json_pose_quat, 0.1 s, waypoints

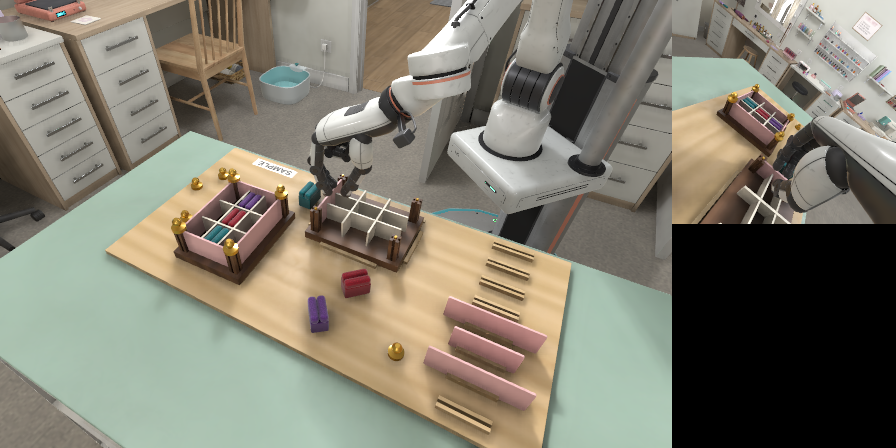R 630 156 123, 5 -4 -100, 75 -66 7, 12, tips 21 50 176, 34 83 178, 8 83 178, -14 57 94, -30 55 84. Camera 853 740 632, -25 -67 -70, -94 35 1
{"arm": {"position": [0.630, 0.156, 0.123], "rotation": [0.030, 0.911, 0.412, 0.014], "gripper": 0.012, "thumb": [0.021, 0.050, 0.176], "index": [0.034, 0.083, 0.178], "middle": [0.008, 0.083, 0.178], "ring": [-0.014, 0.057, 0.094], "little": [-0.030, 0.055, 0.084]}}

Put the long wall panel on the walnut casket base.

{"arm": {"position": [0.619, 0.215, 0.133], "rotation": [0.022, 0.861, 0.508, 0.014], "gripper": 0.011, "thumb": [0.021, 0.051, 0.176], "index": [0.033, 0.083, 0.178], "ring": [-0.014, 0.058, 0.094], "little": [-0.030, 0.056, 0.084]}}
